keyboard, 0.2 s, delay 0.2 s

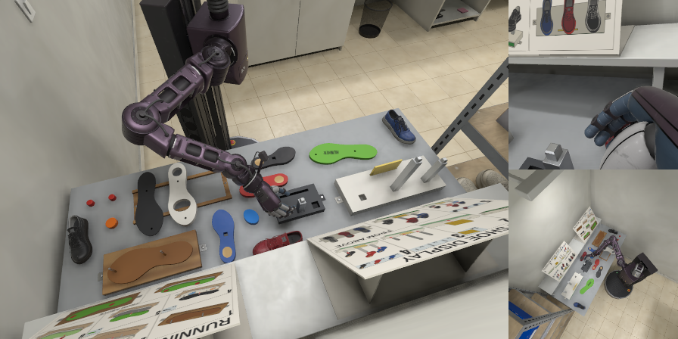R 74 734 354, 71 67 20, 27 0 -96, 36, tips 13 15 105, 17 63 106, 4 64 105, -10 64 102, -23 66 92. Base. Camera 1640, -4 84 54, 100 4 0

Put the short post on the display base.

> d3 f3 w1 x1
